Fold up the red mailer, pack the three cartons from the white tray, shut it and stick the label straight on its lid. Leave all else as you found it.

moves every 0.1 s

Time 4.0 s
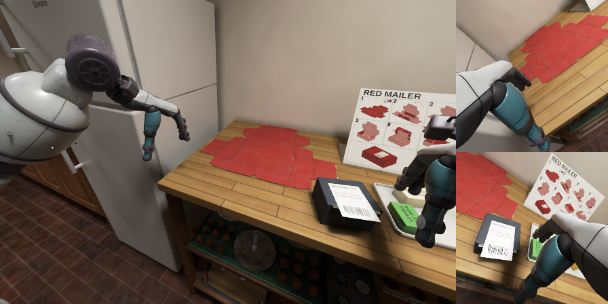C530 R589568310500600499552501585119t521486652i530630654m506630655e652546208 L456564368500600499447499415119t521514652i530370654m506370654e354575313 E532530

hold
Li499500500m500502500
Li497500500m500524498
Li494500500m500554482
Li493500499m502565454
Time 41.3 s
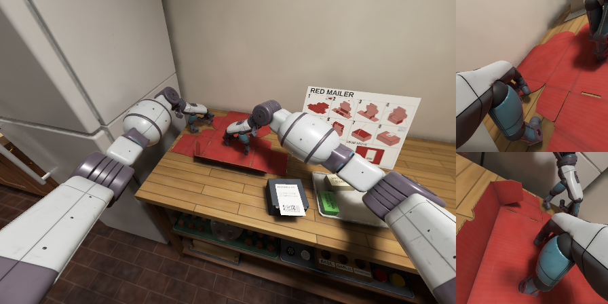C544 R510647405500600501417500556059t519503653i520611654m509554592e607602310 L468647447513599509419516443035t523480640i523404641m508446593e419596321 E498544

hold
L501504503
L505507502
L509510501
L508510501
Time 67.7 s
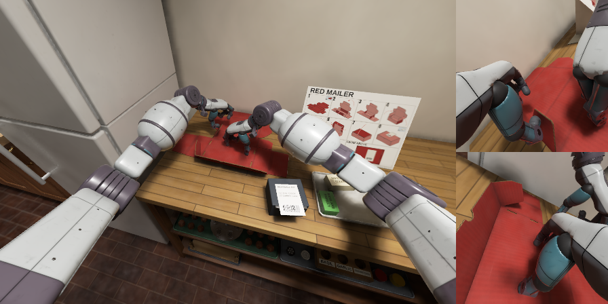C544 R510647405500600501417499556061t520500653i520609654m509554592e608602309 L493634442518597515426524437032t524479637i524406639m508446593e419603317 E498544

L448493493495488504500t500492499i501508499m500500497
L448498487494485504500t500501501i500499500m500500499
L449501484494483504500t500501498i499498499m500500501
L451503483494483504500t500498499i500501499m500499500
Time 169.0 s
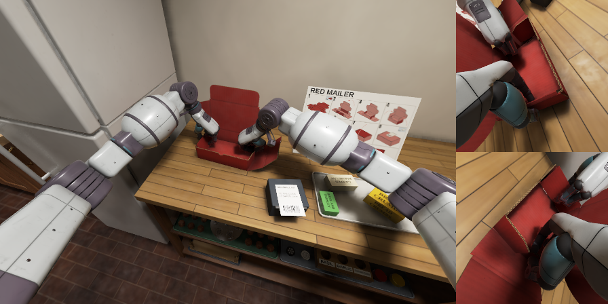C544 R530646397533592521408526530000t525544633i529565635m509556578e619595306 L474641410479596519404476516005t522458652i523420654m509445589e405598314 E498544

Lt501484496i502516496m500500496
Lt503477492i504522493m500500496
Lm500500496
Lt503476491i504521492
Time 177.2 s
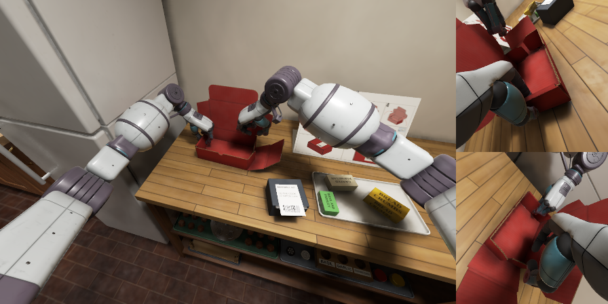C544 R528616393527594521409518538009t524537633i527578635m509554590e623586308 L473642411503599511401501517000t521455653i525432652m509443575e406601313 E498544

R516490493502513513500
R516491494502513513500t500501500
R516492494502513513500
R517492495502513513500m500500501
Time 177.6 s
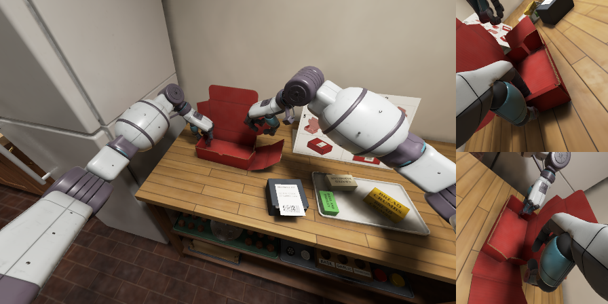C544 R534611389514597520416501555008t524538633i527578635m509555592e633588298 L473642411503599511401501517000t521455653i525432652m509443575e405602313 E498544

R517492494502513513500
R516492494502513513500
R516493494502513512500
R515494495502512511500
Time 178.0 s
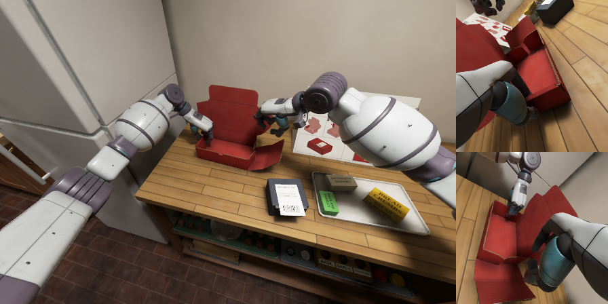C544 R540607386501598522429485569008t524538633i527578635m509555593e641590287 L473642411503599511401501517000t521455653i525432652m509443575e405602313 E498544

R510496497502508508500
hold
L500515500
hold
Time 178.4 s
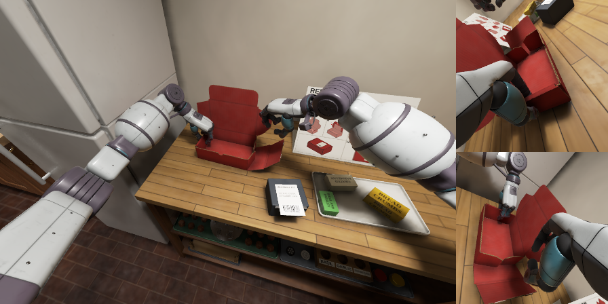C544 R542605385495597524435479573008t524538633i527578635m509555593e644590282 L473642411503599511401501517000t521455653i525432652m509443575e405601313 E498544

hold
hold
hold
R500501502
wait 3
Rt500499502i499502503
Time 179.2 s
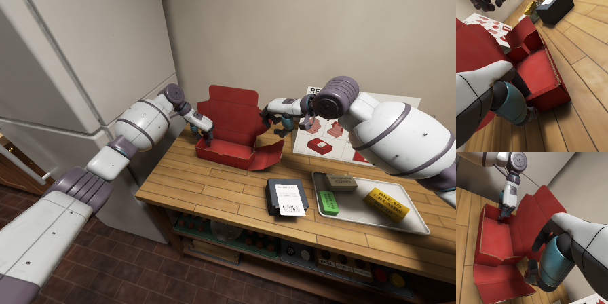C544 R542605385495597524435479573008t524538633i527578635m509555593e644590283 L473642411503599511401501517000t521455653i525432652m509443575e405602313 E498544

Rt500492509i497512512
Rt500473519i495531519
Rt499461517i496542513
Rt498461508i499534504
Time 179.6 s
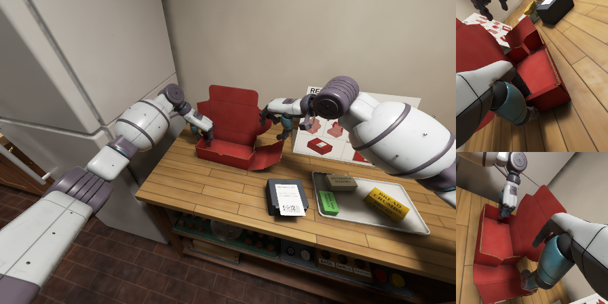C544 R542605385495597524435479573051t524512652i521611655m509555593e644590283 L473642411503599511401501517000t521455653i525432652m509443575e405602313 E498544

Rt498475500i500515499
Ri500506499
Rt499496499
hold
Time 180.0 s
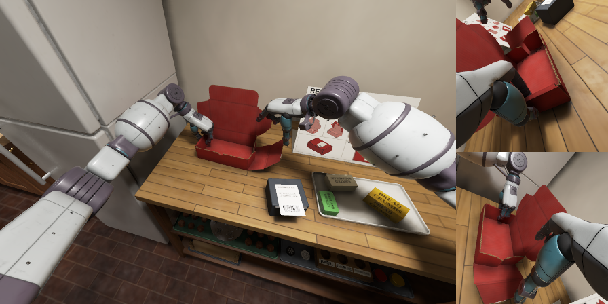C544 R542605385495597524435479573084t522487652i521628653m509555593e644590283 L473642411503599511401501517000t521455653i525432652m509443575e405602313 E498544

R507505499501504502500t499504501i500498501
R517511493503510505500t500508501i500495501
R527516488504515507500t500510501i500492501
R530518485505517508500t500511501i500491501
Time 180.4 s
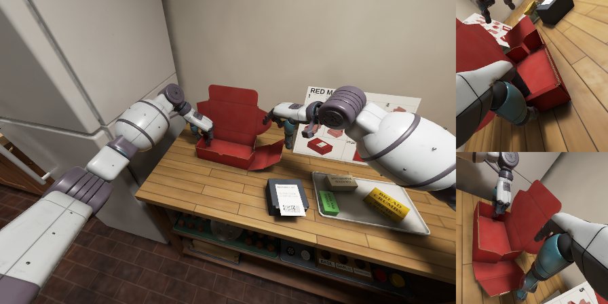C544 R546607383494596527443475578077t521491653i521623654m509555593e649592274 L474642411503599511401501517000t521455653i525432652m509443575e406602313 E498544

R529517486506517508500t500509500i500491500e522500456
R527518486505516508500i500490500e519501457
R525517489504516509500t500501498i500490500e513504463
R520518492501516510500t500501499i500490500e506510470
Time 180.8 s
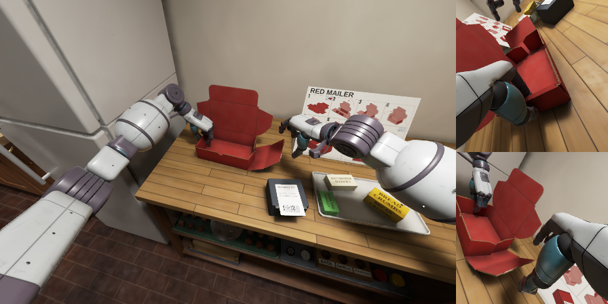C544 R557613377490593535465464586059t521503654i521610655m509555593e657592257 L473642411503599511401501517000t521455653i525432652m509443575e405602313 E498544

R515518497499516511500t500505500i500490500e501513479
R510517500497515512500t500509500i500489500e497516485
R508517501496514513500t500510500i500495500
R506515502496514513500t500510500i500496500
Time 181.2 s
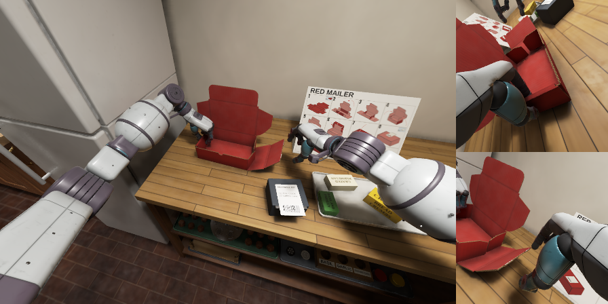C544 R563620375481591536494462592044t521511654i521597655m509555593e656598250 L473642411503599511401501517000t521455653i525432652m509443575e405602313 E498544

R506515503495514513500t500510500i500496500
R504516503495513513500t500503500i500499500
R504515504495513513500t500504499i501492499m500500499
R504516503495513513500t500500499i500499500m499500500
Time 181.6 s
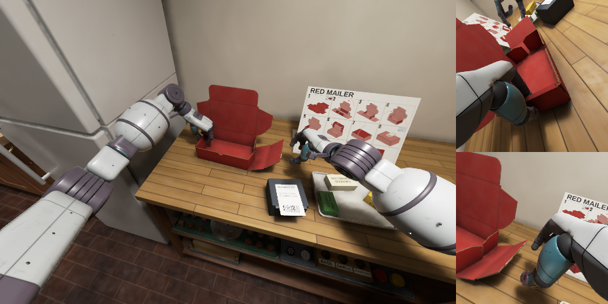C544 R565625375470589535517469593035t521518653i522593655m509555593e652606247 L473642411503599511401501517000t521455653i525432652m509443575e405602313 E498544

R504516503495513513500t500503500
R504516503495513513500t500503500i500499500
R504516503494513513500t501510499i501490498m500500497
R503517504494513513500t500502500i500501500m501500500e486521495
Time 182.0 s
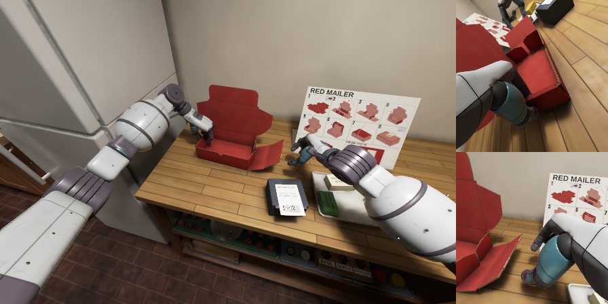C544 R566630375461585535536479591030t521522653i522591655m508554593e647614244 L473642411503599511401501517000t521455653i525432652m509443575e405602313 E498544

R499520504495512512500e483522496
R493523506496510510500m500500502e480525497
R488525507498507507500e478524500
R484526508
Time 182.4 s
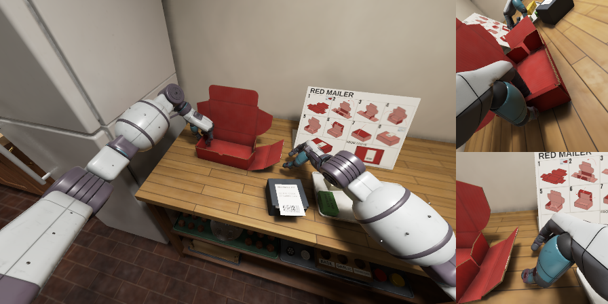C544 R564638377453580536553493585030t521523653i522593655m509554593e640624242 L473642411503599511401501517000t521455653i525432652m509443575e405602313 E498544

R483524508
R483523508
R486518506
R492511504
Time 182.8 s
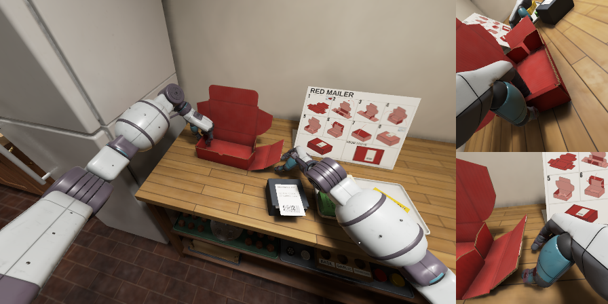C544 R557647379453580537553493584030t522523653i522593655m508554593e633630244 L473642411503599511401501517000t521455653i525432652m509443575e405602313 E498544

hold
hold
Re506493504
R499503502e517481509
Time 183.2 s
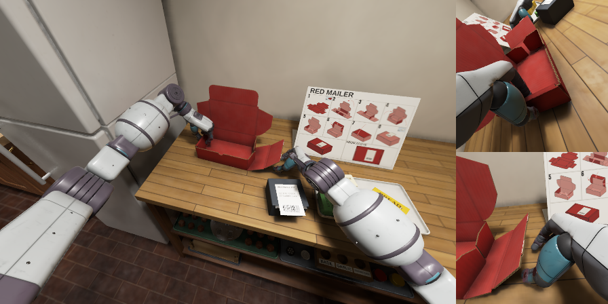C544 R557647380453580537554493584030t522523653i522593655m508554593e633630245 L473642411503599511401501517000t521455653i525432652m509443575e406601313 E498544

Re524472513
Rt498499501e525469514
Re523468514
Re521468514
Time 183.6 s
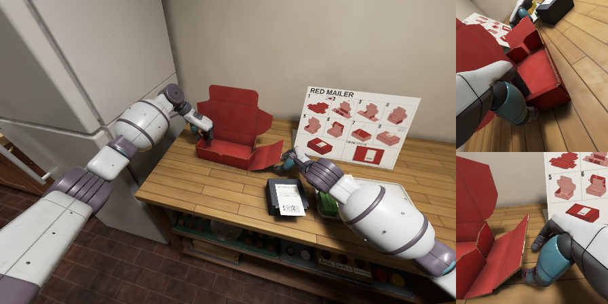C544 R557647380453580537554493584029t522524654i522593655m508554593e643618250 L473642411503599511401501517000t521455653i525432652m509443575e405601313 E498544

Re518469514
Rt498498500e516471514
Re515472514
Rt498498499e513472514
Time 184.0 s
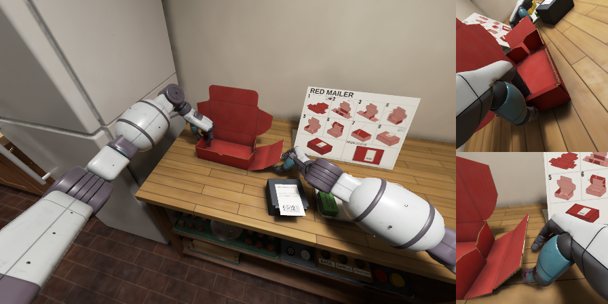C544 R557647380453580537554493584029t522524654i522593655m508554593e649606255 L473642411503599511401501517000t521455653i525432652m509443575e406601313 E498544

Re511473514
Re510473513
Re508475513
Rt497498500
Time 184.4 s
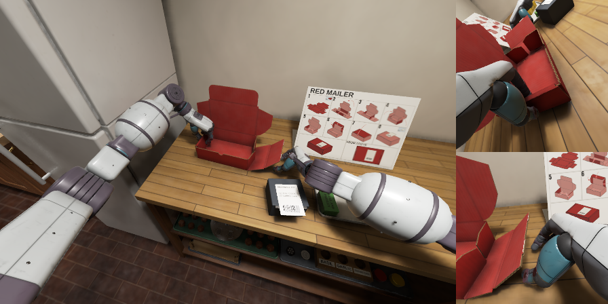C544 R557647380453580537554493584030t522523653i522593655m508554593e653596261 L473642411503599511401501517000t521455653i525432652m509443575e406602313 E498544

Re503491505
hold
hold
Rt497498501
hold
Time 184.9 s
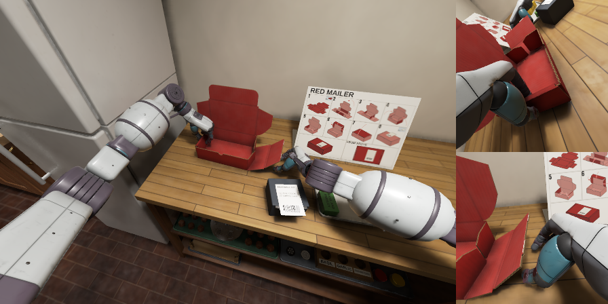C544 R557647379453580537554493584030t522523653i522593655m508554593e654593262 L473641411503599511401501517000t521455653i525432652m509443575e405601313 E498544

R499503503
R488503507
R477504512
R468504515
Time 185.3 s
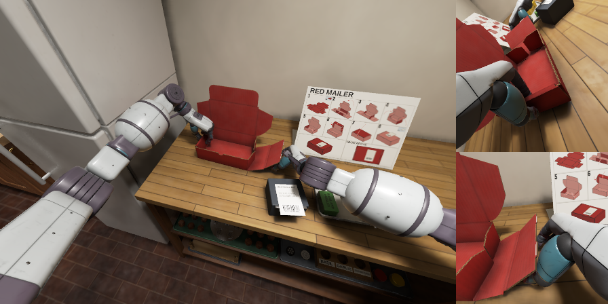C544 R551646382452580537554493584030t520523654i522593655m508554593e651596265 L473641411503599511401501517000t521455653i525432652m509443575e405601313 E498544

R468502516500500498500
R472495514500499492500t499498500e478512528
R477486511500498486500e479503531
R480479509499497482500t501500500e480497534
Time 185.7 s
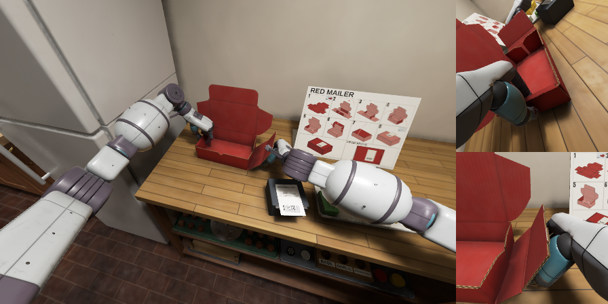C544 R541643386462585536551487585032t519521654i522593655m508554593e643601275 L473642411503599511401501517000t521455653i525432652m509443575e405602313 E498544

R481479507499497481500t502501500e479496534
R482483506500497480500
R484486506503497481500
R486490504507497483500t501501500
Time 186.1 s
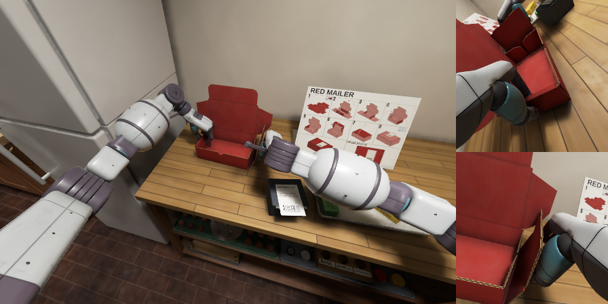C544 R536636388483592537542473587031t521522654i522593655m508554593e635600287 L473641411503599511401501517000t521455653i525432652m509444575e405601313 E498544

R490492502512498486500
R492494500515498487500
R493494500516498488500e495504501
R493495500515497488500t501501499e497503501
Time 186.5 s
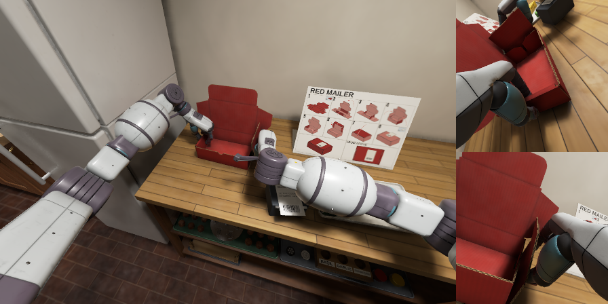C544 R533632388498584554532449580030t521523654i522593655m508554593e631602290 L473642411503599511401501517000t521455653i525432652m509444575e405602313 E498544

R494496501515495488500t500500499e499502500
R492498501512492487500i499500500e501501499
R492497502510490487500e504495499
R492497504507488487500t500500501e508489499
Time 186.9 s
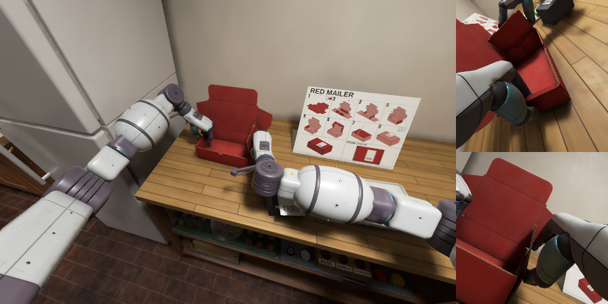C544 R531629389505574567513433573030t521523653i521593655m508554593e632602290 L473642411503599511401501517000t521455653i525432652m509444575e405602313 E498544

R493500504504486488500e512485499
R494501504499484489500
R494501504496483491500
R494502505493483491500
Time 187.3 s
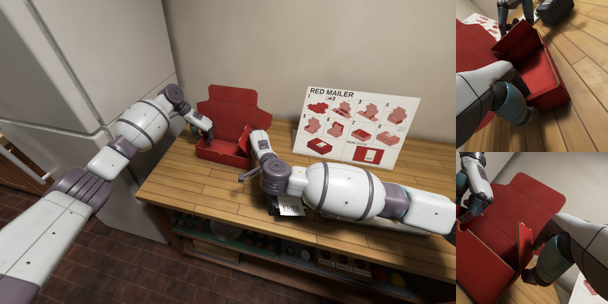C544 R528629390502573568487433573030t521523654i521594655m508554593e636595290 L473642411503599511401501517000t521455653i525432652m509444575e405602313 E498544

R494503506490484492500i500499499
R494505507487486492500
R494505507484489493500e503470514
R494506507482493493500e497471520
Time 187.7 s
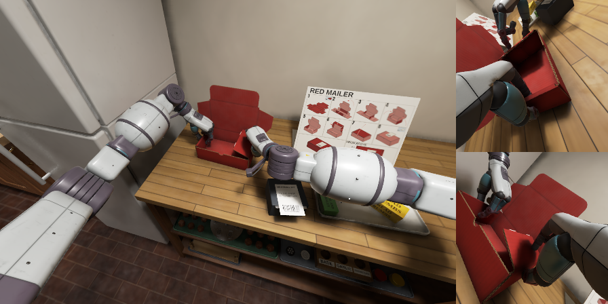C544 R526630391500584554467449579031t520523654i522593654m508554593e639585293 L473642411503599511401501517000t521456653i525432652m509443575e405602313 E498544

R494506507481497493500t501500499e491474523
R495508507481503494500e485481525
R496508507482507495500i500499501e481485526
R497511506481509495500t503502500i500500501
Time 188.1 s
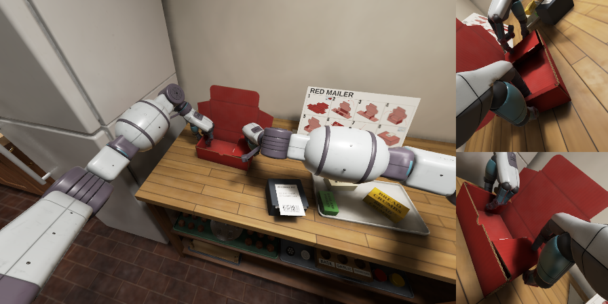C544 R525633392509594533468471590032t518522653i522593655m508554593e635577302 L474642411503599512401501517000t521456653i525432652m509443575e405601313 E498544

R498513506481509495500t503505500i500497500m500500498
R498515507480507496500t504509500i501493499m500499496
R498518506481504498500t504507500i501495499
R498514505486502499500t504505500i500497500m500500496
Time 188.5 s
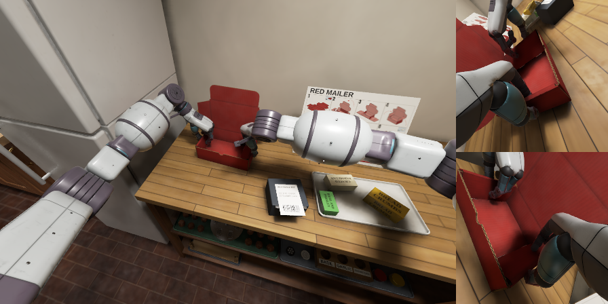C544 R525636392514598511473493596028t516524653i522590654m508554590e627574310 L474642411503599511401501517000t521456653i525432652m509443575e405601313 E498544

Rt505506500i500497500m500500496
Rt506514498i501489498m500500496
Rt507523496i503481496m500500496
Rt507525495i503479495m500500496
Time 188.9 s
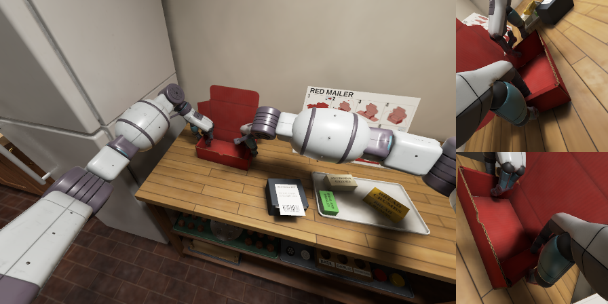C544 R525638392515599505473499596019t516527652i524580653m509554584e626573311 L473641411503599511401501517000t521456653i525432652m509443575e405602313 E498544

Rt507528494i502483496m500500496
R498505504499495499500t508528494m500501497
R499506504498489498500t509528494m500501498e502493500
R500506505497486498500t510527494m500501498
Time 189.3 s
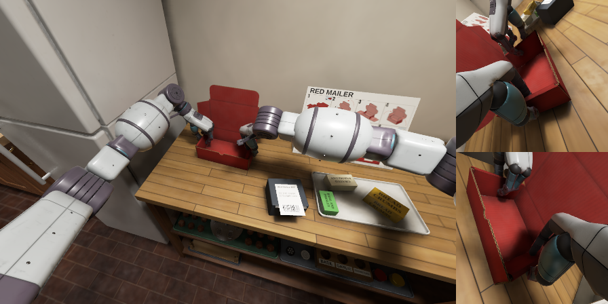C544 R525638392516599506463500593013t515532652i524576652m509555580e627572310 L473642412503599511401501517000t521456653i525432652m509443575e405602314 E498544

R500506505496486498500t510525494m500501498
R499507504496485498500 L500516500
R499507504496485498500
R500507505496485498500
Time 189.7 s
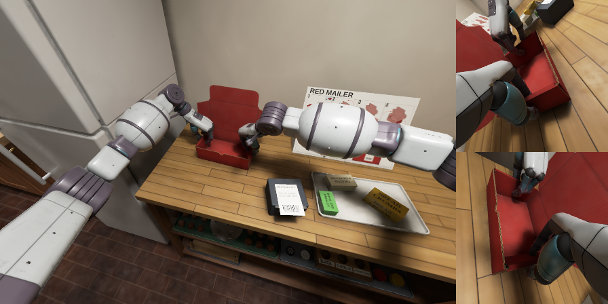C544 R525638392517598505444506583010t519534652i524574652m509556578e628569310 L473642412503599511401501517000t521456653i525432652m509443575e405602314 E498544

R499508505496485498500
R499508504496484498500t504526493i502487497
R499508504496484498500e498493504
R500508504496484498500
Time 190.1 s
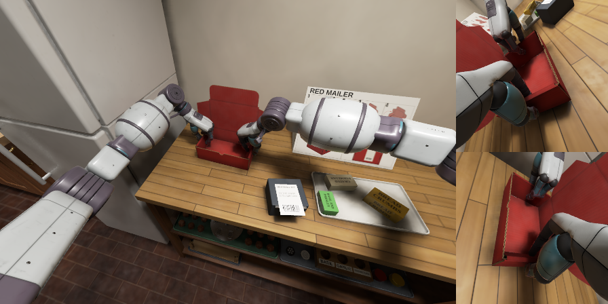C544 R525638392518598505427510567008t521536652i524573652m509556578e629566311 L473642412503599511401501517000t521456653i525432652m509443575e406601314 E498544

R500509504496484498500
R500510504495484498500t501525492
R499510504495485498500t500524492
hold
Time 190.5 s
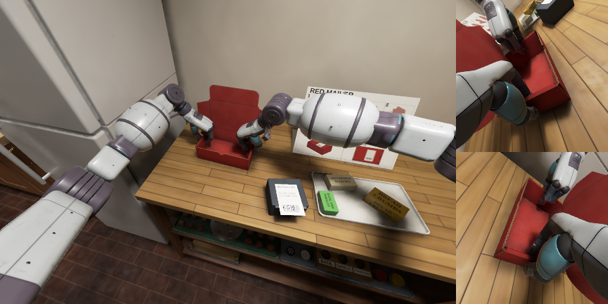C544 R525639392519598505415515550006t523537652i524572652m509556578e627565312 L473642412503599511401501517000t521456653i525432652m509443575e406601314 E498544

R500509504498496499500
R500509503t498523492i502489496
hold
hold
R500503503500500500500t496523492
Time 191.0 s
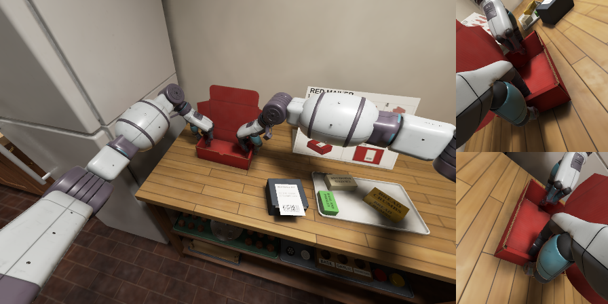C544 R525639392519598505414515549006t524537652i524572652m509556578e627565312 L473642412503599511401501517000t521456653i525432652m509443575e406601314 E498544

hold
hold
R499504503
hold
R500502502500500500500
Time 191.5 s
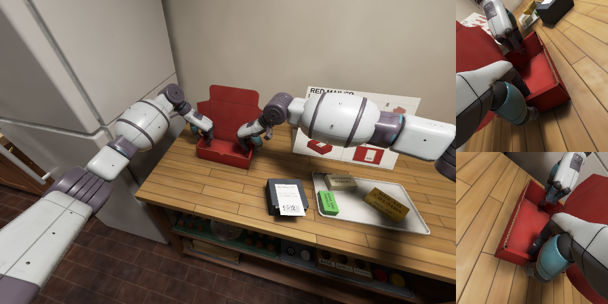C544 R525638392519598505414514549006t522538652i524573652m509556578e628565312 L473641411503599511401501517000t521456653i525432652m509443575e405601313 E498544

Rt496522493i502488496
hold
Rt496524492i503484495
Rt496519494i502487496
Rt499507498i501495498
Rt500499500i500500499
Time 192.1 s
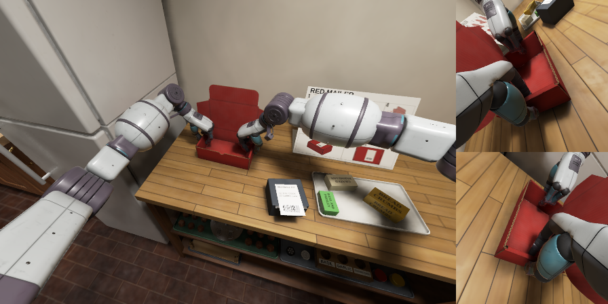C544 R525638392518598506414513549006t522538652i524573653m509556578e628565311 L473642411503599511401501517000t521456653i525432652m509443575e405601313 E498544

Ri500501500
R500504503499500499500t500500499i500501500
R501509505496499494500t500501499
R502515506495498490500
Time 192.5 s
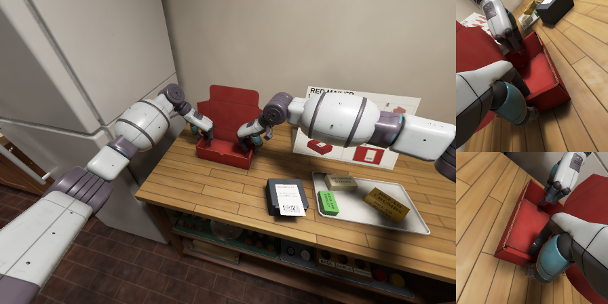C544 R526639392521598504414516548009t522536652i524575652m509556578e627565313 L473642412503599511401501517000t521456653i525432652m509443575e405602313 E498544

R501514506496498492500
R502510504t500500501i499506502m500499514
Rt500505500i499502501m500499512
Rt501511498i501494499m500500506
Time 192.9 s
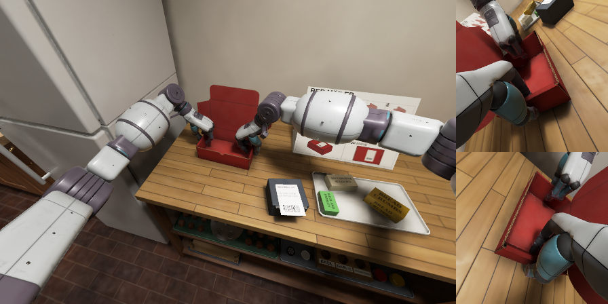C544 R526641393527596502414523546011t522536653i523580654m509554589e623564315 L474642411503599511401501517000t521456653i525432652m509443575e406601313 E498544

R502504502t500506499i500495499m500500498
Rt500505499i501494499m500500497
Rt500506499i501493499m500500498
Rt500507498
Rt501508498i501492498m500500499
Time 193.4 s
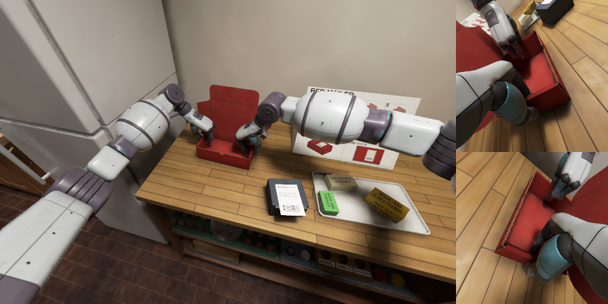C544 R526641393527596502414523546009t522537653i524580654m509554586e623564315 L474642411503599511401501517000t521456653i525432652m509443575e406601313 E498544

R503504502501501502500t501509498i501491498m500500499
R505502501502500508500t501510497i501490497m500500498
R508499500504500513500t501511497i502489497
R509498500505500516500t501513497i502487497
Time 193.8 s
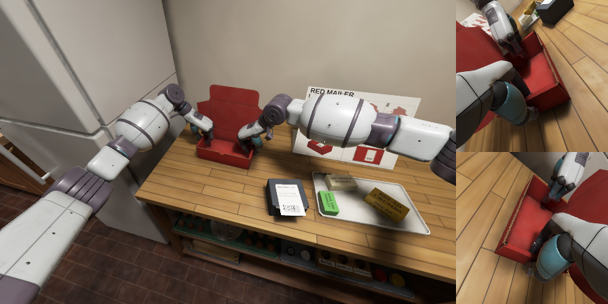C544 R527641393518598505412514546007t522540652i524579654m509554584e628566311 L474641411503599511401501517000t521456653i525432652m509443575e406601313 E498544

R508497499505501517500i502485496m500500499 L500515500
R508498500505500516500t501510497i502483495m500500499e524509475
R507499500505500515500t501511497i503481494m500501498e521508477
R507500500505500515500t501511497i503479494e518509478
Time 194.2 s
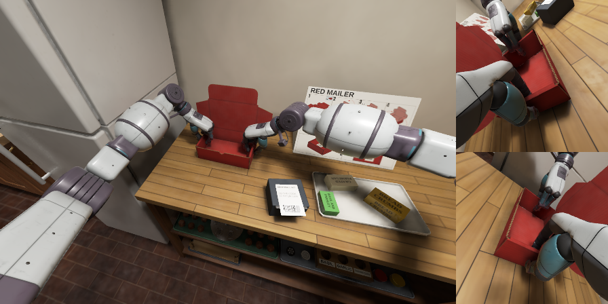C544 R528639392497599512412492547003t522544651i524580655m509555583e637570302 L474641411503599511401501517000t521455653i525432652m509444575e406601313 E498544

R507501500504500515500t501511497i503479493
R507499500505500515500i503477493m500500499
R507500500504501513500t502511497i504476492m500500499
Rt502512496i504475491m500500499
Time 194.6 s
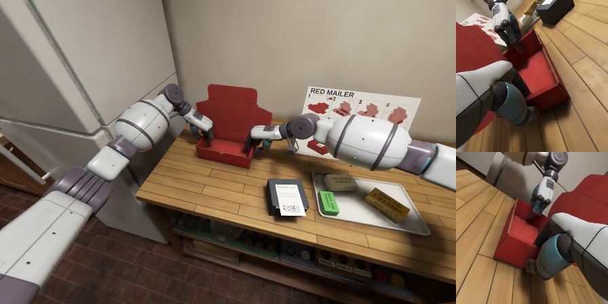C544 R529639392478596518415473546002t521546651i524580655m509555581e642575294 L474642411504599511401502517000t521455653i525432652m509444575e406602313 E498544

R503501502500500500500
R500501503498500492500t502512496i504473490m500500498
R498501503496500487500t502513496i504472490
R497501504495501485500
